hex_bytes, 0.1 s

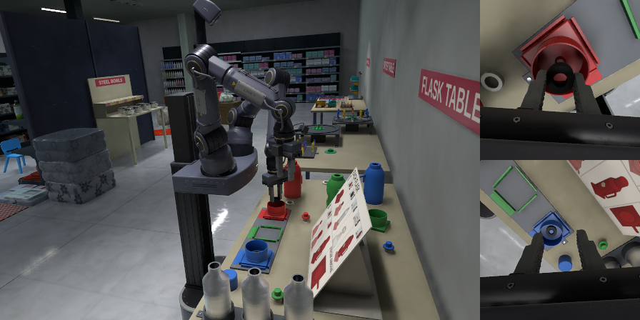R 130 382 1004, 1 100 0, 61 0 -79, 41. L 123 599 1297, 0 100 -1, -85 0 -52, 32. Base. Camera 690, -2 30 95, 100 6 0

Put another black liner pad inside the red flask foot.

800800800800800800A0C802800866800800800B85800800800
